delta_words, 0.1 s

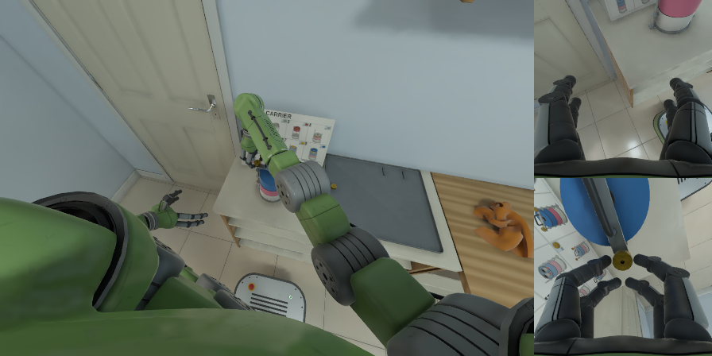R -54 583 488, 0 100 0, -64 0 -77, 30, tips 18 -23 146, 18 23 146, -18 10 143, -18 -10 143. L -302 640 298, 39 68 62, 77 12 -62, 126, tips 18 74 147, 18 -74 147, -18 -74 147, -18 74 147. Base. Camera 773, 0 83 56, 100 0 0

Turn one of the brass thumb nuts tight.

R left 4 down 1 near 9 ccw 29 open 2t500499500i500501500m500511502r500489502 L right 0 tipaway 0 B500500500
